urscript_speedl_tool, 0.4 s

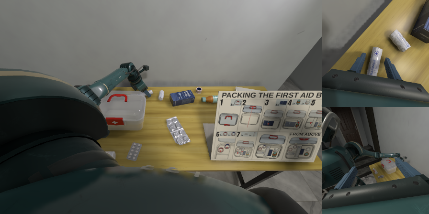R 303 102 144, -94 9 33, 33 -2 94, 110. L -86 580 642, 37 91 20, 49 0 -87, 54. Base. Head 38 48. Camera 1354, 0 74 67, 100 0 0

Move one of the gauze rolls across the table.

speedl(in_tool([0.000, 0.000, 0.000, 0.00, 0.00, 0.00]), a=5) # right
rq_move(0) # right
speedl(in_tool([-0.001, 0.000, 0.012, 0.00, 0.00, 0.00]), a=5) # left
rq_move(208) # left
set_base([0.000, 0.000, 0.000])
set_head([0.00, 0.00])
